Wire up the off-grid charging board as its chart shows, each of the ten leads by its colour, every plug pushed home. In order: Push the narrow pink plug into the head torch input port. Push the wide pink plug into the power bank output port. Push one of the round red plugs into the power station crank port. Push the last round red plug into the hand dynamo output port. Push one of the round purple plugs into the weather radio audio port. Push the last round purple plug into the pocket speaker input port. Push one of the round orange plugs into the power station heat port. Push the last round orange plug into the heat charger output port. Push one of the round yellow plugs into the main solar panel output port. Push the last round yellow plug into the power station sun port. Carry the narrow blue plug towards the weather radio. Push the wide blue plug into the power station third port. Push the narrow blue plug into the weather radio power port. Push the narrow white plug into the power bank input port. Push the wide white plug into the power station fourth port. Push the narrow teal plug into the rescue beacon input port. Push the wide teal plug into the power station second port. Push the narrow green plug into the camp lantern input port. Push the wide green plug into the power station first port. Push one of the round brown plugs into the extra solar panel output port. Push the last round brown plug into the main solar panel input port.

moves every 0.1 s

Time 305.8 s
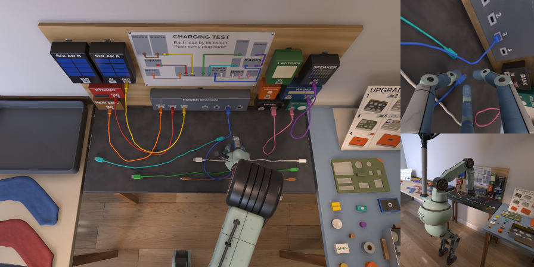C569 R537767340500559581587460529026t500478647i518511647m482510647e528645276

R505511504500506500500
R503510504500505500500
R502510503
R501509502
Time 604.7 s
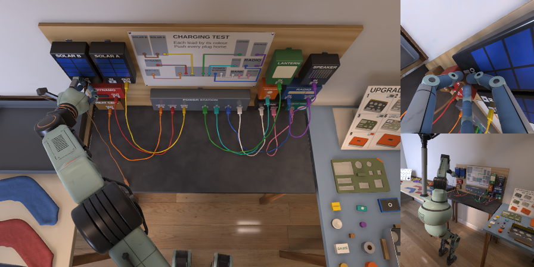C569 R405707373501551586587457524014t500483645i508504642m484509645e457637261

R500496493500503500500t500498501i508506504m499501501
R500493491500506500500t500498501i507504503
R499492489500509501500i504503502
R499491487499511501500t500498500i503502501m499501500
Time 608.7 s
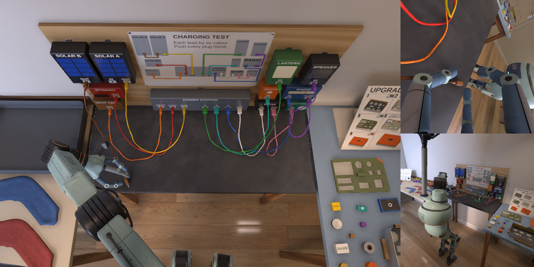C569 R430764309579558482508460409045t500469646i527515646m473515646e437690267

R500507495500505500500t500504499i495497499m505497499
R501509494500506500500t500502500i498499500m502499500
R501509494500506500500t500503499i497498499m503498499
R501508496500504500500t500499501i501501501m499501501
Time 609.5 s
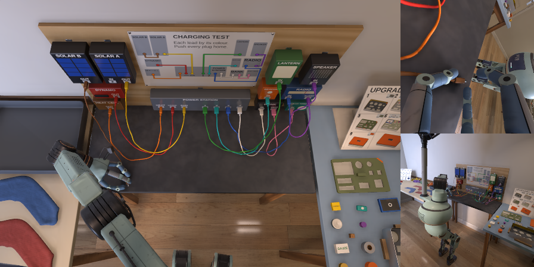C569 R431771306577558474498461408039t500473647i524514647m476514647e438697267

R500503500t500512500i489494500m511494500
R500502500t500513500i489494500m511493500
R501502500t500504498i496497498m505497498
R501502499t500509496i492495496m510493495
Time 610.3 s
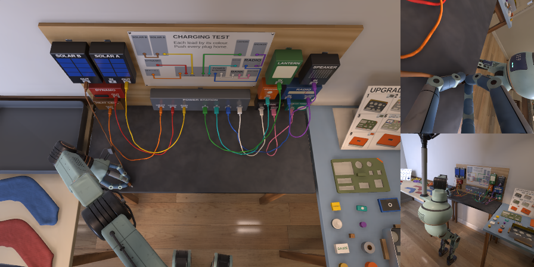C569 R431773306577558474498461408004t500488646i503502642m490510647e438698267

hold
R501503500
hold
hold
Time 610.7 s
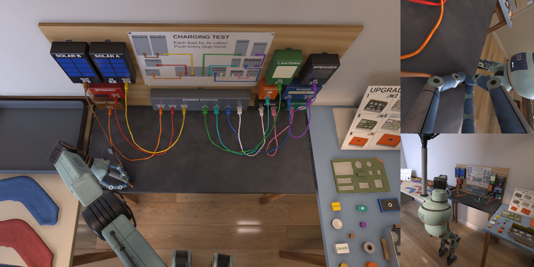C569 R431773306577558474498461408004t500488646i503502642m491510646e438699267

R501503499
hold
hold
hold
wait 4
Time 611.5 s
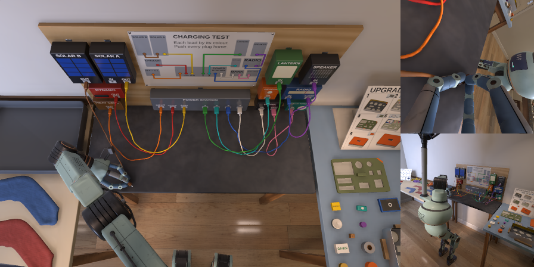C569 R431773306577558474498461408004t500488646i503502642m491510646e438698267

hold
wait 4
R502500502
R504496504
R507494507
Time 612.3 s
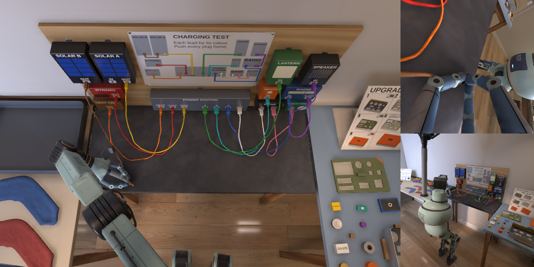C569 R431772306577558474498461408003t500488646i503502642m490509647e438698268

R509493510
R510494512
R511494512
R511493512t500505498i500500501m507493496
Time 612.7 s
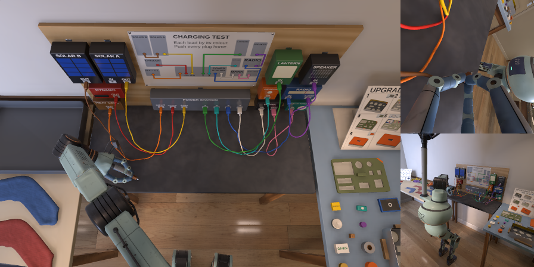C569 R436770311577558473498461408002t500489645i503502642m491508646e441696270

R509493512t500503499i503502502m503495497
R506496507t500502499i504502502m503496498
hold
R500500500m503496498
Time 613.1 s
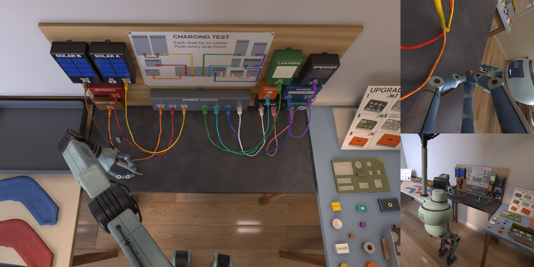C569 R439768314577558474498461408004t500489645i506504644m491508646e442695271

Rt500502500
hold
R500501501
R501504502i499500500
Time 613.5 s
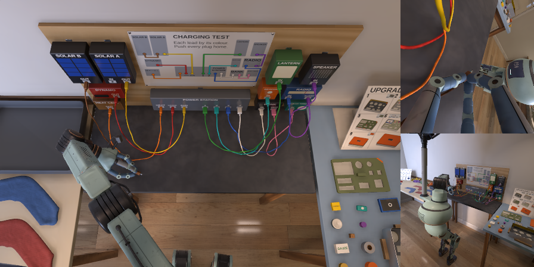C569 R438768314577558474498461408004t500489646i507504644m491508646e442696271

R503508504t500503499i499499500m504495498
R504509504
R503509504
R502507503
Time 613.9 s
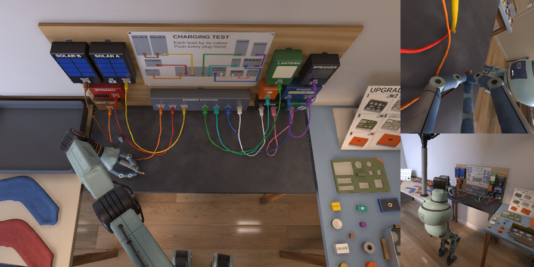C569 R440771316577558473498461408004t500490646i506503644m491507647e443702271

R501507501t500502499i501500500m503496497
Rt500499499i503502501m501498498
Rt500494500i508505502m495500499
Rt500490500i511506502m491502500
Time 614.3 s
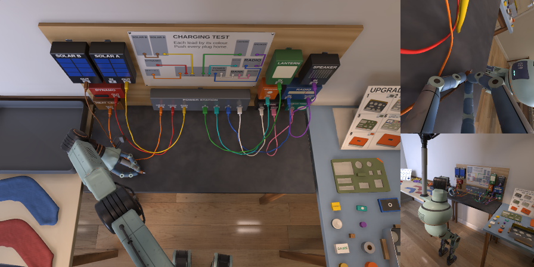C569 R440773317577558474498461408007t500488645i509505645m491508646e443704271

Rt500491501m490502501
Rt500493501i505503501m491502501
Rt500498501m497501501
hold
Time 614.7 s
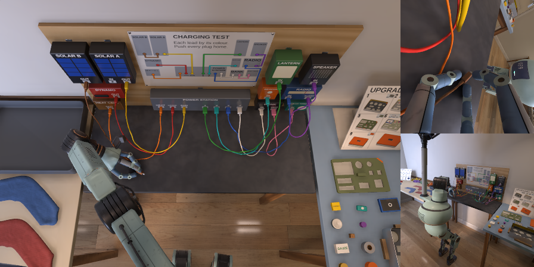C569 R440773317577558474498461408025t500479647i517510646m481510646e443704271

R500499500t500501500m501500500
R501499499500501500500
R503500499
R504501500500501500500
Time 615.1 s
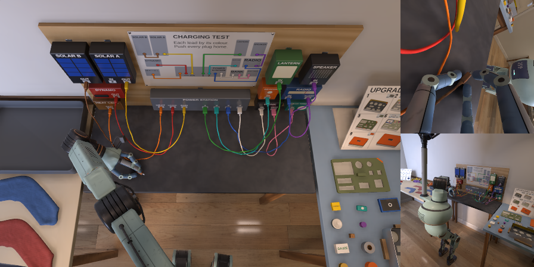C569 R440773316577558473497461408025t500479647i517510647m482510647e444703272

R504501499
hold
hold
hold
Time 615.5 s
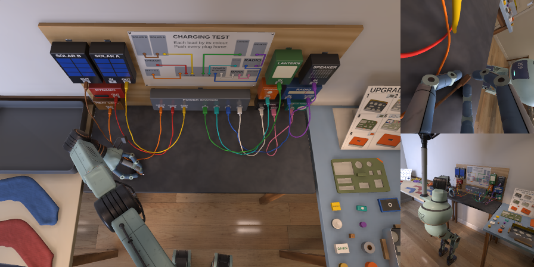C569 R442773316577558473497461408025t500479647i517510647m482510647e444701272

hold
R501501500499501500500
R501501499499502500500
R500501499500502500500
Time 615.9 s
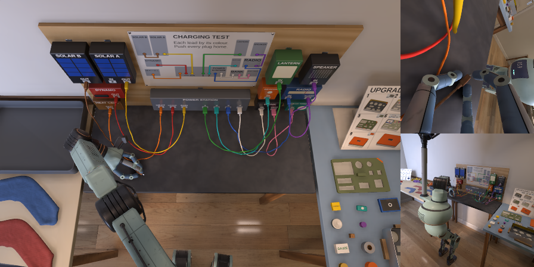C569 R442773316576558471496460408024t500480646i517510647m482510647e444702272

R500502500t500506500i496498500m505497500
R500502500t500510500m509495500
R500502499t500505500i495497500m504497500
R500502500t500500499i495497500m500499500
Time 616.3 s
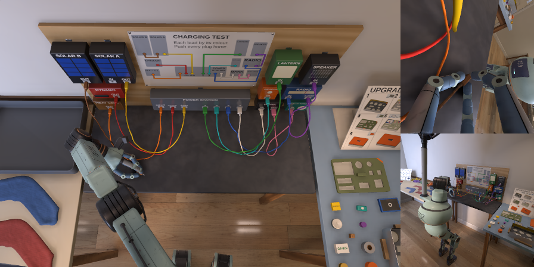C569 R442774316576558470495460408014t500486647i514508647m487509647e444703272

R500502500t500498500i495497500
R500502500t500503499i498499498m504496498
Rt500506498i495497496m508493496
Rt500509496i492495494m512491493
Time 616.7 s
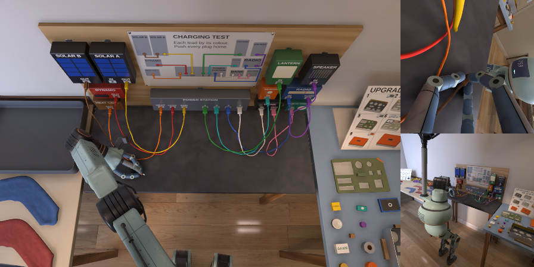C569 R442774316576558470495460408009t500487646i509505645m488509647e445704272

hold
Rt500508497m510491494
Rt500505498i500500501m507492496
R500501500
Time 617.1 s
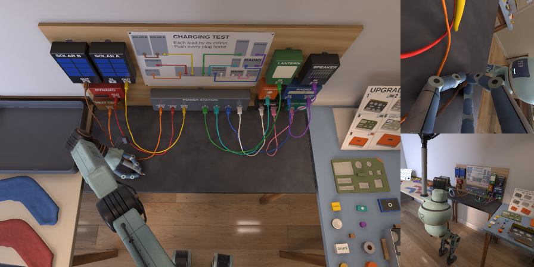C569 R442774316576558470495460408005t500488646i505503643m489509647e445704272

Rt500505498i499500500m508491495
Rt500506498i497499498m509490494
Rt500507497i496498497m510490493
Rm510489493
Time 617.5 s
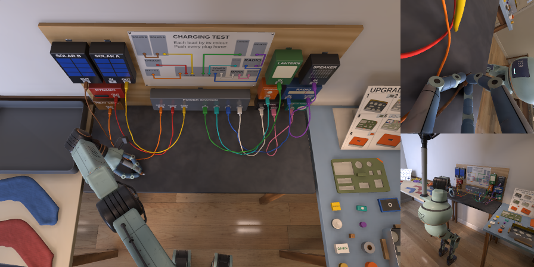C569 R442774316576558470495460408005t500489646i505503643m489509647e445704272

hold
hold
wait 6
Ri496499498m509488494
hold
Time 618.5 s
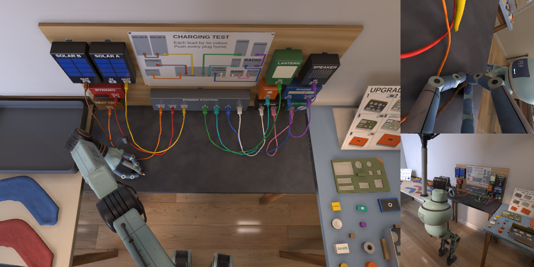C569 R442774316576558470495460408005t500489646i505503643m489509647e445704272

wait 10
Rt500506497i497499498m509487493
hold
hold
hold
hold
hold
hold
R500490501
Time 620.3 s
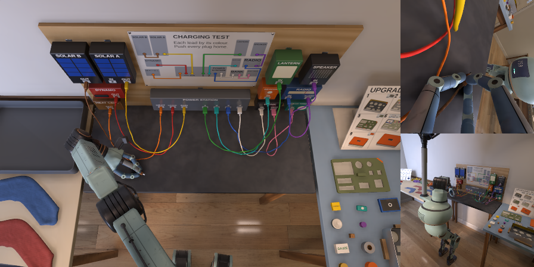C569 R442774316576558470495460408005t500488646i504503642m489509647e445704272

R500479503500499500500t500511495i493497496m514483489
R498473503500494501500
R497474501500488501500t500509496i498499499m512486491
R496475499500485500500t499510495i499499499m514486490
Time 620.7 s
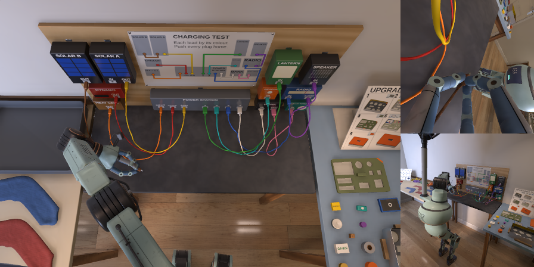C569 R441763317579558480506460409004t500488646i502502641m487507647e443689272

R495476498500482500500t499510495
R495477499500481500500t499510495i500499500m513487490
R495477499500481500500t499511495m514487490
R496477500500482501500t499510495i501499501
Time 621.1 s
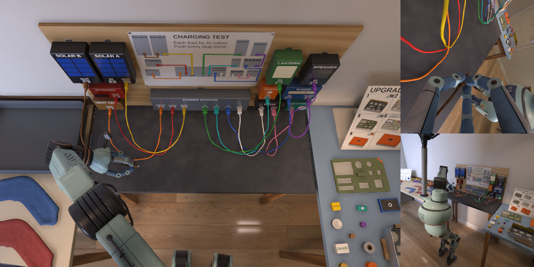C569 R439754317581558500528460413004t500488646i502502641m488507647e441670267

R495476501500482501500t499510495
R495476502501482500500t499510495
R495476504501482500500
R494476505500482500500
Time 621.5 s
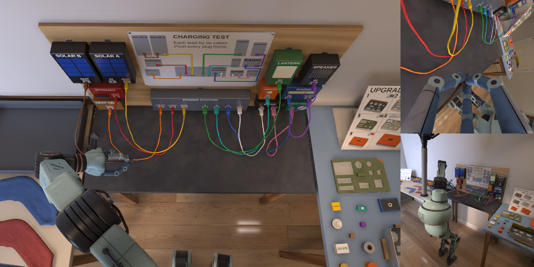C569 R437742319577559525554460426004t500488646i503502642m488507647e442654261

R494476507500481500500
R494476508500481500500
R495476508500482500500
R495476508500481500500
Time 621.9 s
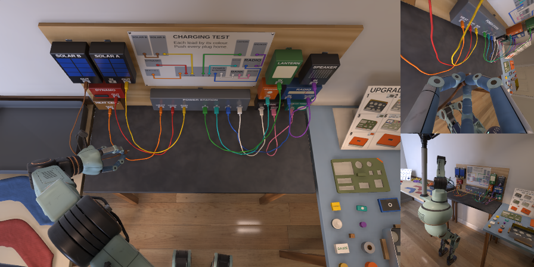C569 R434732323567559545573460444004t500488646i503502642m488507647e446642256

R494476508500481500500
R494476507500482500500t499511494i501500500
R495476508500482500500t499511494
R495476511501481500500t499510494m515487489
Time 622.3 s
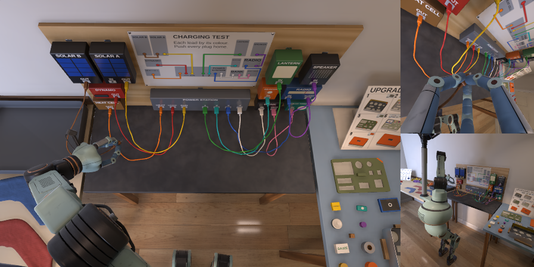C569 R431721327552559562586460467004t500488646i504502642m488507647e453630250

R496478514501481500500t499510495
R497480519500481500500t499510495
R497482524500482500500t499511495i500499500m515485489
R498484530501482500500t499510495i501500500m514486489
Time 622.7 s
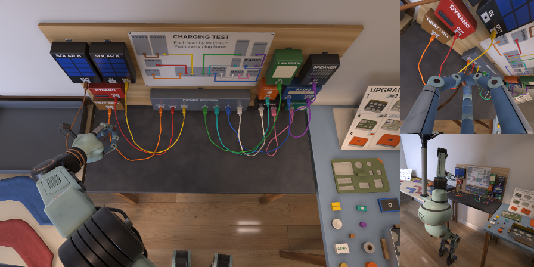C569 R429713337533558574591460492004t500488646i504502642m488507647e461623248

R498486534502481500500t499512494i499499499m516485488
R499486536502481500500t499513493i497497498m517484486
R499486536501481500500t499514492i495496497m519483485
R499487535501482500500t499514492i495497497
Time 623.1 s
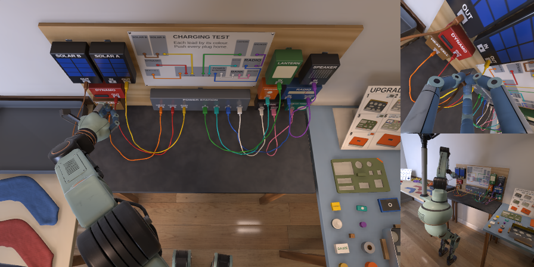C569 R428707352511557581590459517003t500488646i504502642m489507646e468620250

R499489532501484500500t498513493m518483486
R499494529501488500500t498513493m517483486
R500498525501493501500t498513493
R500502521t498513493i496497498
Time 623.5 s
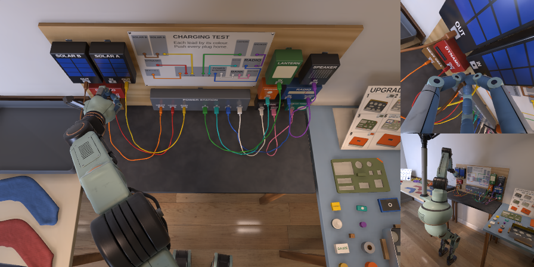C569 R427705364499556583586459529003t500488646i504502642m488507646e472622254

R500503517t498511495i499499500m515485489
R500503511t499509496i502501501m512486491
R500501506t499510495m513486490
Rt499511495
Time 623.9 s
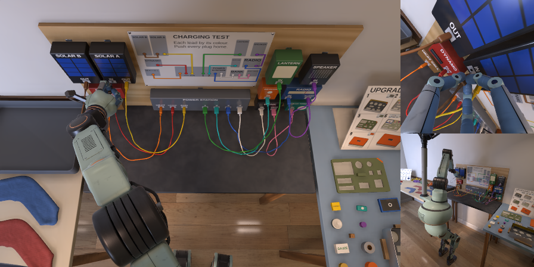C569 R427706369498556583586459529005t500488646i505502642m489507646e471624257

Rt499509496i498499499m512489492
Rt499507497i499500500m510491494
hold
Rt499507496i501501500m509489493
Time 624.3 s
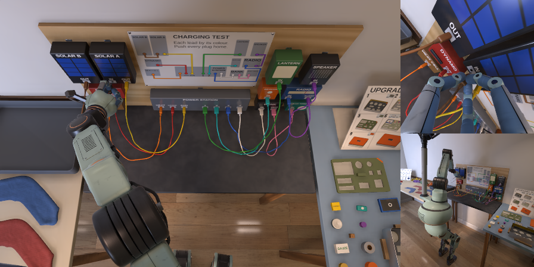C569 R427706369498556583586459529005t500488646i505503643m489508647e471624257

Rt499509496i499500499m511487492
Rt499507496i501501500m509489493
Rt499507497i499500500m510490493
R499500501
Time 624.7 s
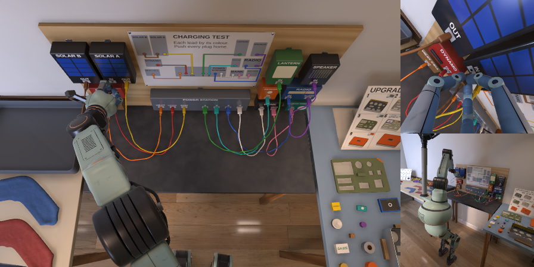C569 R427706369498556583586459529005t500488646i505503642m489508647e471624257

R499501503501498499500
R499502506501497499500t499507497i502501501m508489494
R501503506501498500500t499508496i500499500m510488493
R502502504t499507497m509490494
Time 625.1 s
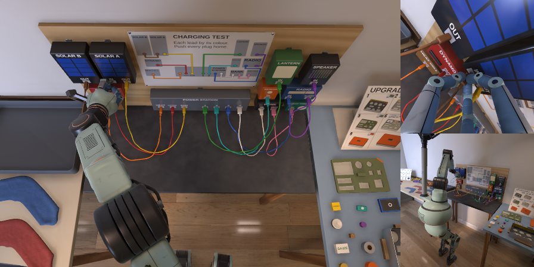C569 R427707371496555583585458531005t500488646i505503643m489508647e471625258

R502502503
R502502503i499500500
R501502503
R500500504
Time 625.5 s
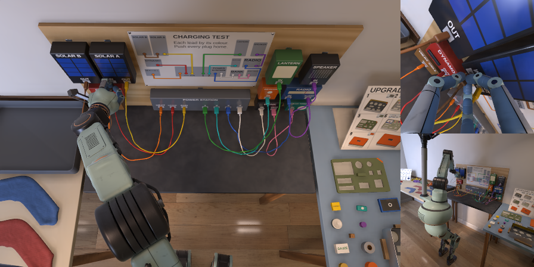C569 R427708372496555583585458531005t500488646i505503643m489508647e472626259

R499500505t499508496m510488493
R500501506t499510495i496498497m513488491
R500501505t499511494i494497496m514487490
Rt499512494m515486489
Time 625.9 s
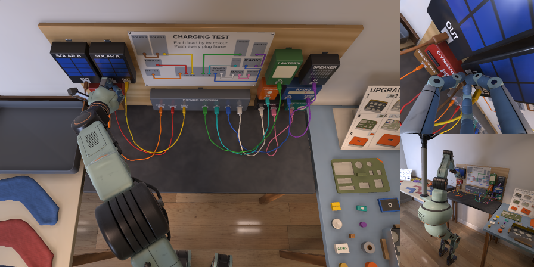C569 R427708372496555583585458531004t500488646i504502642m488507646e471627260

Rt499514493i493496495m517485488
Rt499514492i492495494m518485487
Rt499514492
R500501504500499500500t499516491i490494493m520484485
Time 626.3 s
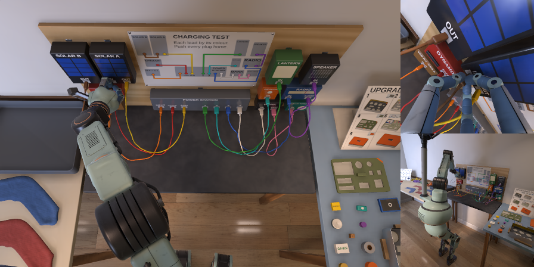C569 R427707373496555583585458532003t500488646i503502641m488507646e471627260

R501501506499496500500t499517490i489493492m522483483
R502500508499495500500t499518490m523483483
R500501509499503500500t499518490m523484483
R497502508500510500500t499518490
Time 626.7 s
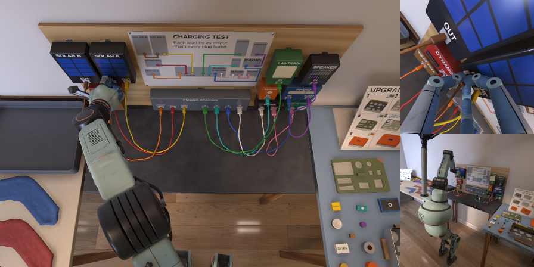C569 R427707374497556582586459531003t500488646i502501641m488506646e472627260

R498504507502503500500t499518490
R502503506503494500500t499518490
R502502507499497500500i489494492m525487484
R499500506495503500500
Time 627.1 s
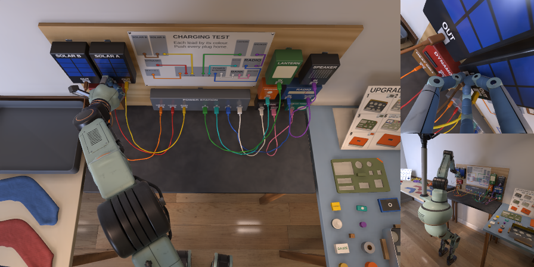C569 R428707374496557582585459532002t500488646i502501640m488506646e472628261

R498501506
R499502505501499500500
hold
hold
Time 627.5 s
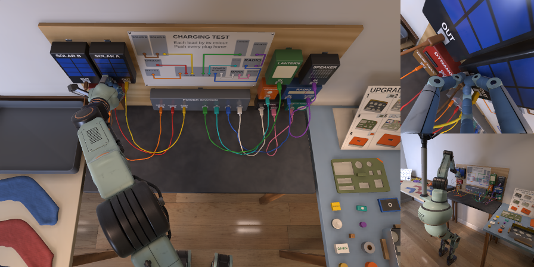C569 R427707374496557582585459532002t500489646i501501640m488507647e471628261

R500502505501500500500m524485483
hold
hold
hold
R499502506
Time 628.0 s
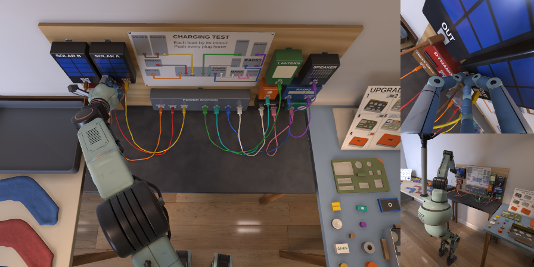C569 R427707374496556583585459532002t500489646i501501640m488507646e471628261

R499502507
hold
hold
R500502504t500513493i492496495m519488488
R500502502t500505498i497499499m507496497
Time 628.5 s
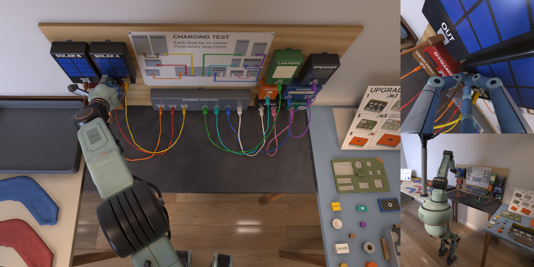C569 R427707374496556583585459532002t500489646i501501640m488507647e471628261

R500502501t500499500i501501500m499500500
R500502501t500497500i503502500m497501500
R500502500t500495500i504503500m496502500
R500501498t500493500i511506504m495503500
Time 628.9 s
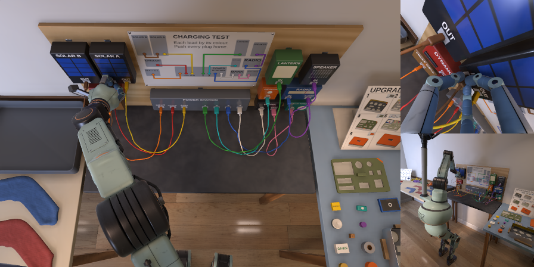C569 R427708374496556583585459532008t500485646i504503640m485509647e471627261

R499499496t500494500i515508506
R499496494i511506505m499501500
R500492489
R499486484499501500500m502499499
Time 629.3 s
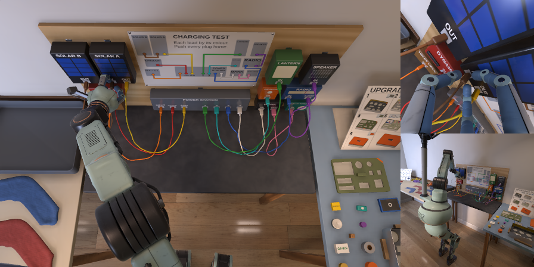C569 R427706371496556583585459532024t500479646i517510646m482510647e472625258

R491481484t500504499i496498499m506497498
R482479487499501500500t500499501i501501501m501500500
R468482491499502500500t500503499i496498498m505497498
R459490494t500499501i502501501m498501501
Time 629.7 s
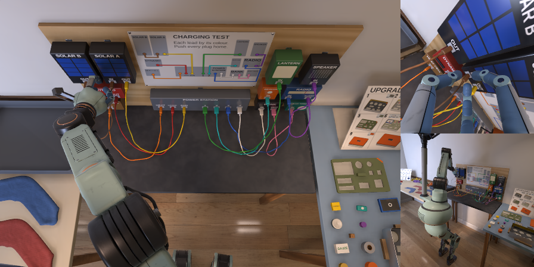C569 R420697366498557582586460531021t500480646i515509646m485509646e470622254

R459501497499501499500
R468508500499502500500
R482511507
R492512513
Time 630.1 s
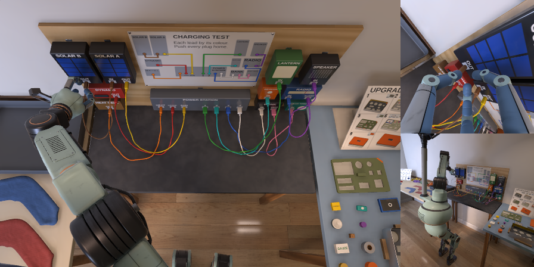C569 R406700366500558581587460529023t500480647i517510646m484510647e461630256

R498511515500500500500
R500509513
R500505508500500500500
R500502503
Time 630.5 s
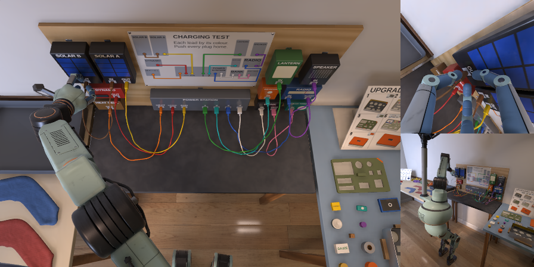C569 R405704371500559581587460529023t500480647i517510646m484510647e459635260

R500501501
hold
R500500501
hold
hold
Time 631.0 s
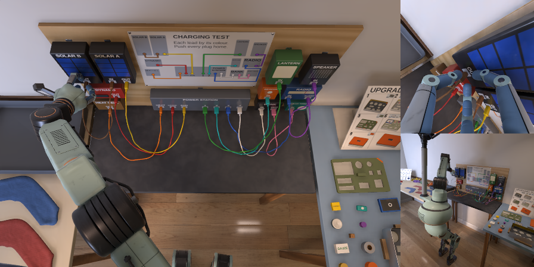C569 R405704372500559581587460529023t500480647i517510646m484510647e459635260

hold
R501504502500501500500
R501508505
R500508504
R500506501
